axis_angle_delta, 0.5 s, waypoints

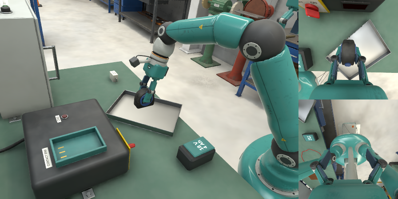R 303 17 382, 0 0 -100, 0 -100 0, 96. L 472 455 135, 0 30 -95, 100 0 0, 32. Camera -67 799 548, 69 -47 -56, -50 -86 10

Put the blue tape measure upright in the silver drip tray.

right position: 0.0 0.0 0.0; rotation: 0.93 -0.37 -0.01 0.1
left position: 2.8 -5.2 -5.6; rotation: -0.92 -0.35 -0.19 0.3; gripper: 2.3
